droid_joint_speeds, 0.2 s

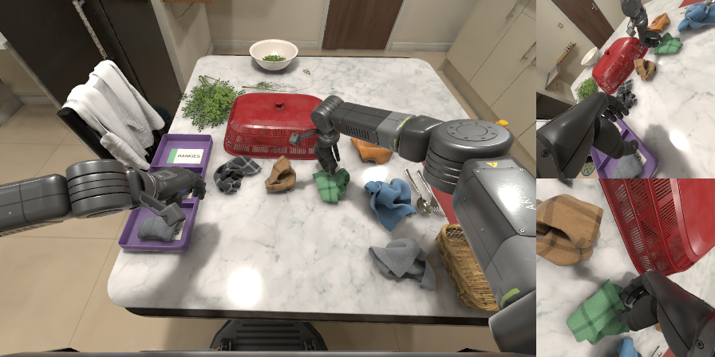R joints 79 18 -103 53 74 -72 19, 561 -200 45, -45 -41 -80, 82 17 -55, 18, tips 15 31 124, 21 63 125, 4 63 126, -12 64 122, -28 66 110. L joints 65 67 -79 140 45 -65 53, 352 180 174, 0 0 -100, -91 42 0, 50, tips 15 -14 125, 21 -79 125, 4 -79 125, -13 -80 121, -27 -82 109. Torso joints 321. Base. Head 0 52. Camera 79 2 643, 60 0 -80, 0 -100 0

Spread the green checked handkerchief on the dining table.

[0.12, 0.47, -0.21, 0.95, -0.45, 0.48, 0.83, 0.75, 0.000, -0.006, 0.000, 0.000, 0.008, 0.000, 0.000, 0.008, 0.000, 0.000, 0.008, 0.000, 0.000, 0.008, 0.000, 0.00, 0.01, 0.00, -0.01, 0.00, 0.01, -0.01, 0.48, 0.000, 0.000, 0.000, 0.000, 0.000, 0.000, 0.000, 0.000, 0.000, 0.000, 0.000, 0.000, 0.000, 0.000, 0.000, 0.001, 0.000, 0.000, 0.00, 0.00, 0.00]
